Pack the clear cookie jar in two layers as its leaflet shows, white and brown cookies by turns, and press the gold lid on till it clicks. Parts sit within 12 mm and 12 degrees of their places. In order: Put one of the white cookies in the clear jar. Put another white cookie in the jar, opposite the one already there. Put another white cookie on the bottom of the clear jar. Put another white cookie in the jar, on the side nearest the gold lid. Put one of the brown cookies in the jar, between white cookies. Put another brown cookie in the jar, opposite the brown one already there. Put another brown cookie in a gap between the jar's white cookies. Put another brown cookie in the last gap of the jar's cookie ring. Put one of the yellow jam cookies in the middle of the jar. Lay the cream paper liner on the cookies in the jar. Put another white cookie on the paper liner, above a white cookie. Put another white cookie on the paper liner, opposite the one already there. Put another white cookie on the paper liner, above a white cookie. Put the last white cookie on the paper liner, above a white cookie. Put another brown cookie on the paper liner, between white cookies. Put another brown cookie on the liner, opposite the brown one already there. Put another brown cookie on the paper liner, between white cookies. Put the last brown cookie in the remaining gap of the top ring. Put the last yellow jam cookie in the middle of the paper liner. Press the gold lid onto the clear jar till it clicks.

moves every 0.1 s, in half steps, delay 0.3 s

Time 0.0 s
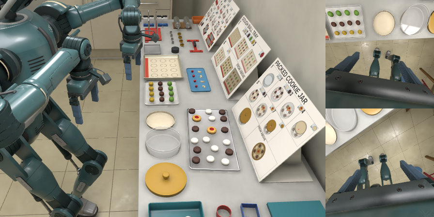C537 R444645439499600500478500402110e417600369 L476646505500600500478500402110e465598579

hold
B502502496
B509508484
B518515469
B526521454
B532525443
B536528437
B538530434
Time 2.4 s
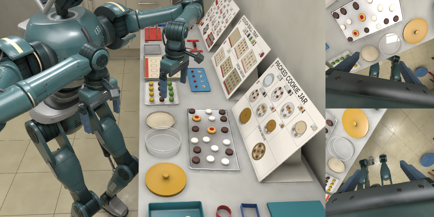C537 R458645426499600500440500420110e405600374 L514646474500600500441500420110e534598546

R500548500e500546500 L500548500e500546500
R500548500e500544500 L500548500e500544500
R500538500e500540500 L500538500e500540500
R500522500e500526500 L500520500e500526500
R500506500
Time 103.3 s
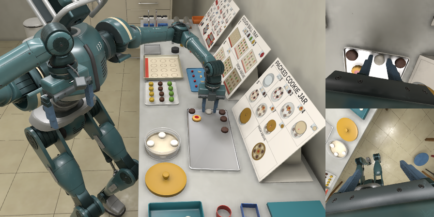C537 R443625408499600500440500420110e381599377 L557701515500600500600500492038e523637581

hold
L500500500500500500497
hold
hold
L500500500500500500496
L500500500500500500509
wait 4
L500486500
L498468498
L489450487500498500500
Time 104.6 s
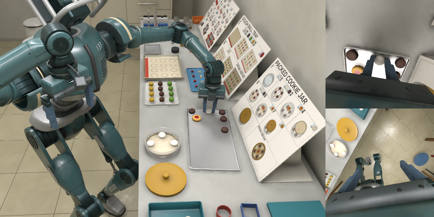C537 R443625408499600500440500420110e381599377 L557701515500600500600500492029e523637581

L476440470
L462446449500498500500
L449458434500496500500
L439470425500496500500
L438478421500496500500
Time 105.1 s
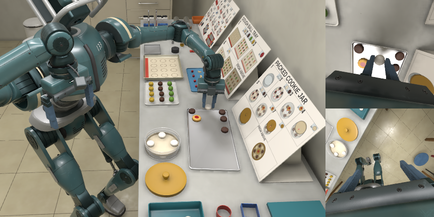C537 R443625408499600500440500420110e381599377 L553689510500600500600500493029e525635578

L438486421500494500500
L438490421
L440490421500496502500e520502419
L438492419500494502500e516500415
L436496419e512500415
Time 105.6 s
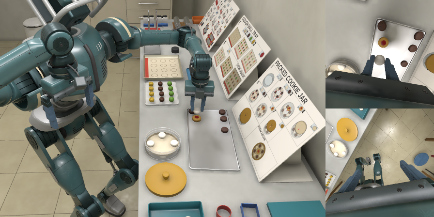C537 R443625408499600500440500420110e381599377 L537683489501600500600499498029e532637561

L438498421500496500500e506504414
L438500419500496500500
L438508419500496500500
L441520425498496500500
L447526434498496500500
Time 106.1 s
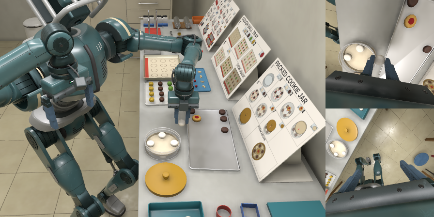C537 R443624408499600500440500420110e381599377 L520681467500600501600500502029e535637536

L461526453
L478520472
L491512487
hold
L500500500
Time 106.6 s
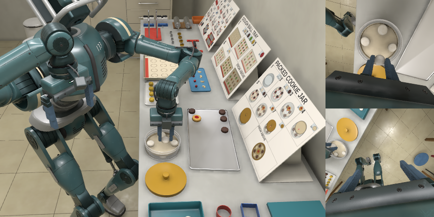C537 R443625408499600500440500420110e381599377 L507687450500600501600500505029e531641519

hold
L500502500
L498514498
L498528496500498500500
L498534496
L500534498
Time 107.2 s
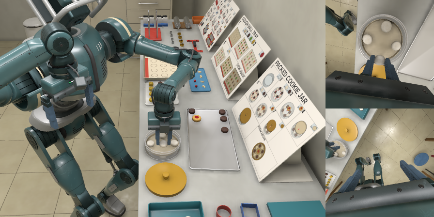C537 R443625408499600500440500420110e381599377 L506689449500600500600500505029e531642518

L500528496
L500520494500500500510
L500510496500500500503
hold
hold
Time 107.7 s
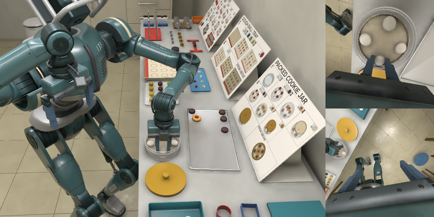C537 R443625408499600500440500420110e381599377 L506697447500600501600500506029e530646518

hold
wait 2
L500482500
L502464502
L505444510500504500500
L512432525500506500506
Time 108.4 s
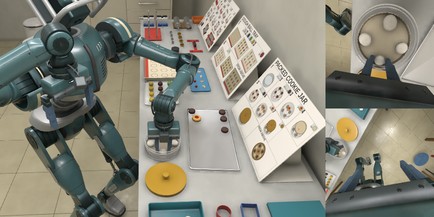C537 R443625408499600500440500420110e381599377 L506697447500600501600500506032e530645518

L524440550500510500500
L537460575500512500500
L545480592500514500500
L549494596502516500500
L547502598502516500500
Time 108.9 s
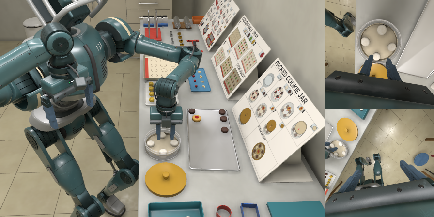C537 R443625407499600500440500420110e381599377 L510682455500600500600500500038e534638528

L547506598502516500500
L549508598500518500500
L549512598500518500500
L547518596502516500500
L547524594502514500500
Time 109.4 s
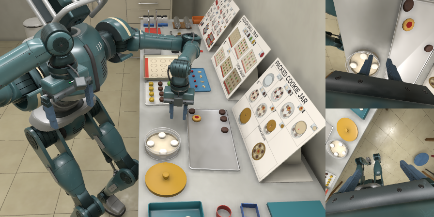C537 R443625408499600500440500420110e381599377 L523681482501600500599499485038e533637559

L546532590500514500500
L540538581500514500500
L530536558500510500500
L517528535
L509514517502502500500
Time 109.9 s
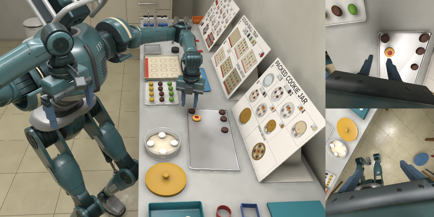C537 R443625408499600500440500420110e381599377 L535688508501600500595499470038e522634584

hold
L500500498500500500500
hold
L498502500
L498508500
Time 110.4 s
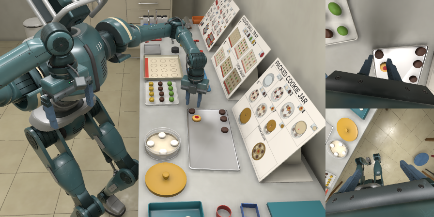C537 R443625408499600500440500420110e381599377 L539693515500600500594500467038e520634587

L498518500
L498530500
L498534500
L498528500
L500518500
L500510500
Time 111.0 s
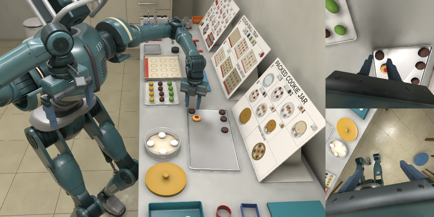C537 R443625408499600500440500420110e381599377 L538698515500600500594500467038e520636587

hold
L500500500
L500498500500500500490
hold
L500500500
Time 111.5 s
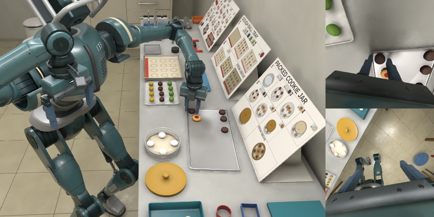C537 R443625408499600500440500420110e381599377 L538701515500600500594500467038e520636586

L500500500500500500497
hold
hold
L500500500500500500496
L500500500500500500509
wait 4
L500484500
L498466498
L489446485500506502500
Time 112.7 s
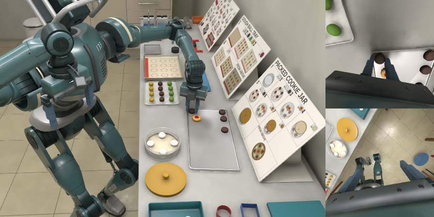C537 R443625408499600500440500420110e381599377 L538701515500600500594500467029e520636586

L476434468502510506500e520486473
L458442447504514506500e531494454
L443454430504516506500e541504429
L438472421503518508500
L436480417503518508500
